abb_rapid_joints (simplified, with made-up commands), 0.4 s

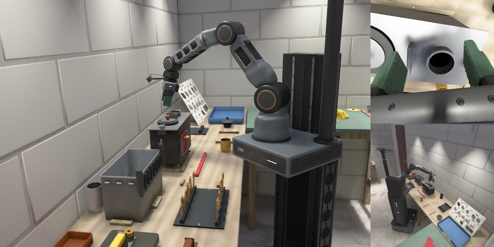R joints 69 30 88 8 50 130, 270 -500 292, 17 -16 -97, -41 -91 8, 78. Torso joints 585. Base. Camera 1008 897 594, -50 -83 -26, -85 53 -4
MoveAbsJ [69.2,30.0,88.1,7.7,49.6,130.3], v10, fine, tool0;
g_MoveTo 78.3;
Set_torso [584.6];
Set_base [0.0,0.0,0.0];

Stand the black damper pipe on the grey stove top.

MoveAbsJ [76.0,36.1,81.6,13.9,41.5,133.3], v300, fine, tool0;
